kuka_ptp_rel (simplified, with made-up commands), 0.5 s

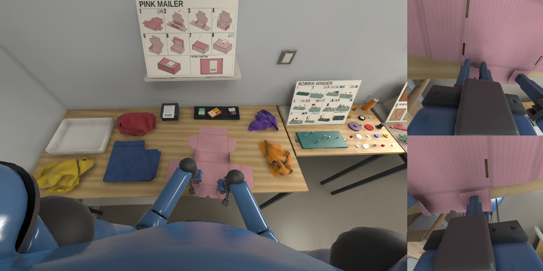R joints -22 -11 96 8 -82 22, 340 -76 20, 0 15 -99, -1 -99 -15, 0. L joints -22 -7 96 4 -85 21, 377 79 38, 4 -9 -99, -1 -100 9, 25. Torso joints 804. Base. Camera 100 7 918, 55 5 -83, 9 -100 0

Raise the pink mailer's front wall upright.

R: PTP_REL {A1 -0.53, A2 -0.20, A3 0.59, A4 -0.50, A5 -0.49, A6 0.64}
R: GRIP(1.2)
L: PTP_REL {A1 4.89, A2 8.78, A3 -13.56, A4 -5.71, A5 7.88, A6 -4.68}
L: GRIP(86.5)
SET_base({forward 0.3, left 0.0, turn_left -0.01})
